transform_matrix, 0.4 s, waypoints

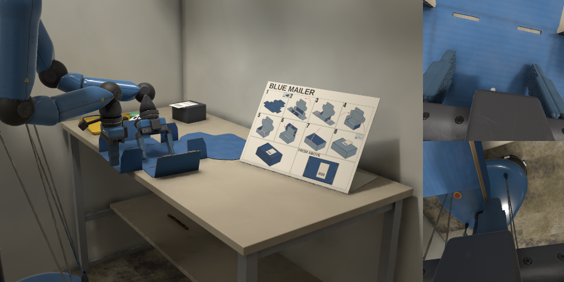R 298 -120 46, 1 1 -100, -1 -100 -1, 0. L 476 -54 25, -1 -46 -89, -100 0 1, 94. Base. Camera -155 -1582 574, 46 84 -29, 87 -49 0
right matrix: 1.000 -0.006 0.008 0.298 -0.006 -1.000 0.006 -0.120 0.008 -0.006 -1.000 0.046; gripper: 0.000
left matrix: 0.003 -1.000 -0.006 0.476 -0.886 0.000 -0.465 -0.054 0.465 0.006 -0.886 0.025; gripper: 0.094
base: 0.000 0.000 0.000

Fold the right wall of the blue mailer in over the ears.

right matrix: 1.000 -0.006 0.008 0.322 -0.006 -1.000 0.006 -0.120 0.008 -0.006 -1.000 0.061
left matrix: -0.006 -1.000 0.002 0.477 -0.884 0.004 -0.467 -0.055 0.467 -0.004 -0.884 0.010
